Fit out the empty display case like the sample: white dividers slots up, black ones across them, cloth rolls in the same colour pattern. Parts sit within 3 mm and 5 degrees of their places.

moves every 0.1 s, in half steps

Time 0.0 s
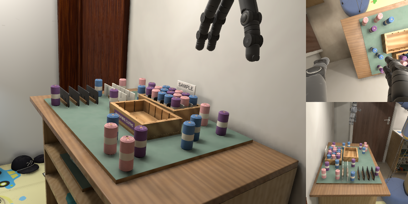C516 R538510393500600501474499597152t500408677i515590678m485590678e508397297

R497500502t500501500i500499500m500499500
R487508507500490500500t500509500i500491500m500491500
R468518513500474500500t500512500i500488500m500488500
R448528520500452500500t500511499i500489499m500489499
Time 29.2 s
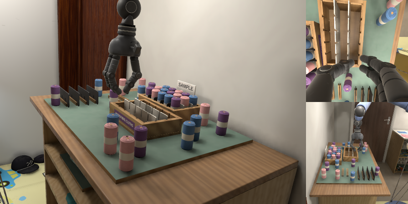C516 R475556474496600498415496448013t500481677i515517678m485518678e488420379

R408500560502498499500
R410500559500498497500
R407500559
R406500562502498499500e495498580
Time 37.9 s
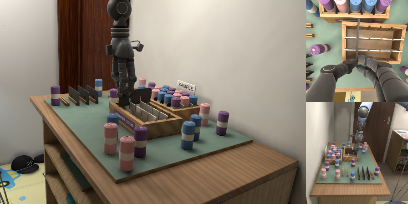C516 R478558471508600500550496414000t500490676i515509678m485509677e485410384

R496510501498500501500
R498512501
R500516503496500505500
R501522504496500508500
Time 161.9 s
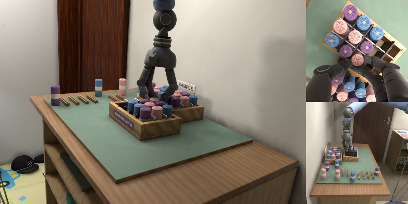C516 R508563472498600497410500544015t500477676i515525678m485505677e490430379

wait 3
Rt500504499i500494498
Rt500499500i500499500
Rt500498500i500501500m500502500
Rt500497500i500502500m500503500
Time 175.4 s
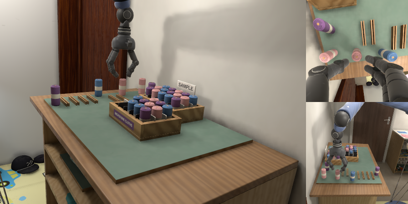C516 R468559560500600499408500461044t500466676i515532678m485532678e472428460

hold
hold
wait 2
R499502498
R499502496
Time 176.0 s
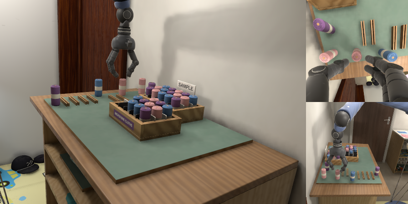C516 R468559560500600500408500461044t500466676i515532678m485532678e472428460

hold
hold
hold
R500516500t500505500i500495500m500496500
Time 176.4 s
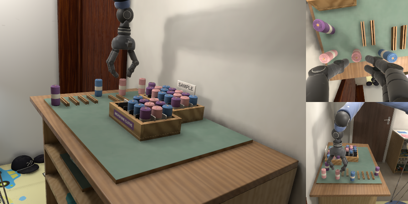C516 R468559560500600500408500461044t500466676i515532678m485532678e472428459

R502530499
R500532497i500495500m500496500
R499526498t500504500i500495500m500496500
R497516500t500504500i500495500m500496500
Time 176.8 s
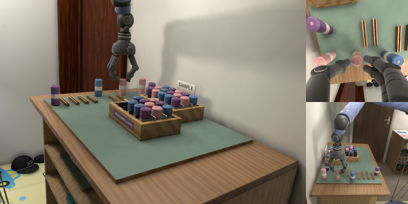C516 R469565559500600500408500461033t500471676i515527678m485528678e473433460

R496506501500498500500t500504500i500495500m500496500
Rt500499500i500499500m500496500
R498502501500500500500t500499500m500496500
Rm500496500
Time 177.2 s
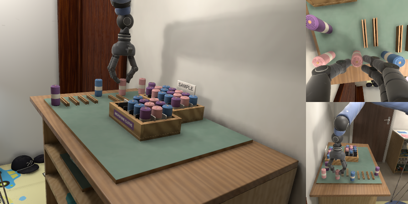C516 R469565559500600500408500461029t500472677i515525678m485523678e473433460

Rm500496500
Rm500496500
Rm500496500
Rm500496500
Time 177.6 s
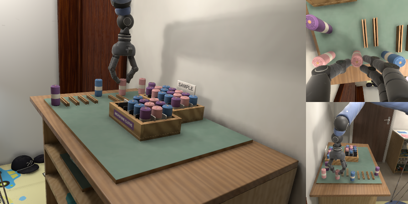C516 R469566559500600500408499461027t500472677i515525678m485518678e473433461

Rm500496500
Rm500496500
Rm500496500
Rm500496500
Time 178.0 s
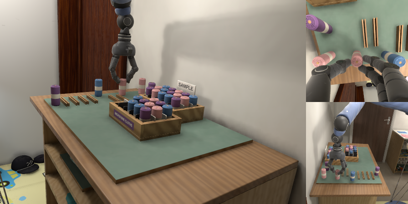C516 R469566559500600500408499461025t500472677i515525678m485514678e473433460

Rm500496500
Rt500502499i500498499m500499499
Rt500506499i500495499m500498499
Rt500505499i500496499m500499499
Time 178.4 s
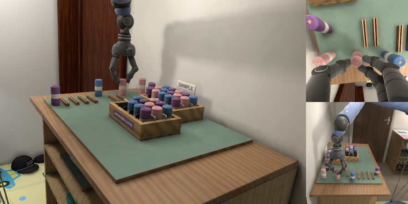C516 R469566559500600500408499461023t500473676i515524678m485513678e473433460

R499496498t500505499i500496499m500497499
R498478494t500505498i500495498m500496498
R500460486500498500500t500506498
R504456453500490500500i500494498m500495498
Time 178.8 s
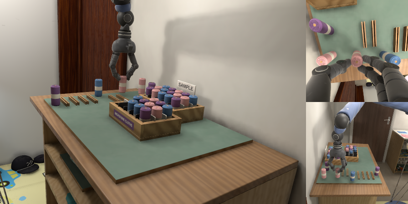C516 R469561558500600500408500460022t500474676i515523678m485512677e474430458

R509460420498484501500t500506498m500496499
R512464403498480501500t500507498e525450418
R512470396498478501500t500508498i500493499m500495499e522446413
R513472395497474500500t500509498i500493498m500494498
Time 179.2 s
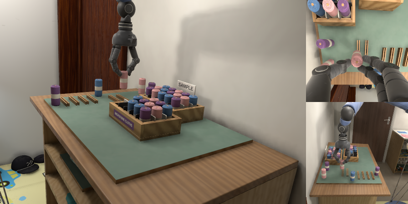C516 R472553538500600499415500447021t500474676i515523678m485512678e479419440

R514474395497472500500i500492498
R510474397498470501500t500509497i500491497m500493497
R512474396498470501500e507456409
R513476398497470500500e500454414
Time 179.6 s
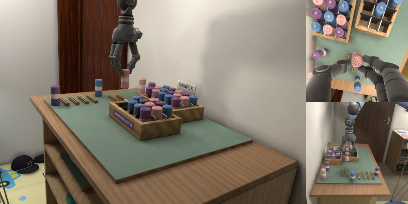C516 R475546514501600499429500429021t500474676i515523678m485512677e482409419

R512474396497470500500e498458408
R512472396496474501500e496460405
R511474399496476501500e493464407
R511478401498478501500e490468404
